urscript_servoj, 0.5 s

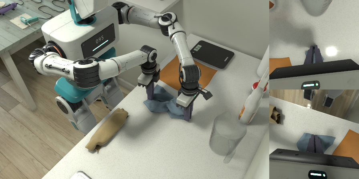R joints 109 3 -107 95 -76 73 -102, 405 49 924, 8 0 -100, -16 99 -1, 4. L joints 101 3 -109 50 -74 79 -134, 612 51 929, 10 1 -100, 4 -100 0, 8. Torso joints 339. Base. Camera 864 -595 1837, -44 51 -74, 77 64 -3
servoj([1.9092, 0.0556, -1.8650, 1.6539, -1.3275, 1.2771, -1.7811]) # right
rq_move(247) # right
servoj([1.7577, 0.0595, -1.9040, 0.8686, -1.2919, 1.3863, -2.3389]) # left
rq_move(239) # left
set_torso([0.339])
set_base([0.000, 0.000, 0.0000])

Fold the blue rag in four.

servoj([1.9627, 0.0687, -1.8198, 1.6772, -1.2700, 1.3193, -1.6740]) # right
rq_move(244) # right
servoj([1.8029, 0.0806, -1.8772, 0.8734, -1.2643, 1.4482, -2.3561]) # left
rq_move(243) # left
set_base([0.000, 0.000, 0.0003])
